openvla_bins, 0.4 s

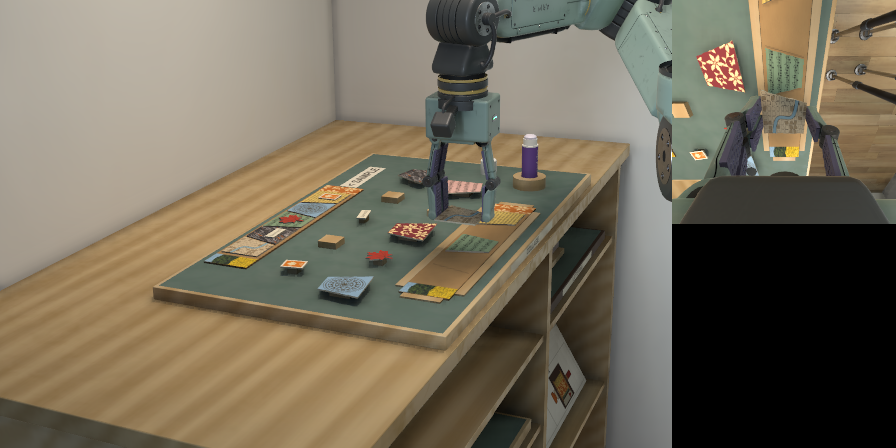R 167 -25 1385, 4 94 33, 90 11 -43, 55. Camera 527, -4 -94 -33

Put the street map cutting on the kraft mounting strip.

108 166 92 128 128 128 97
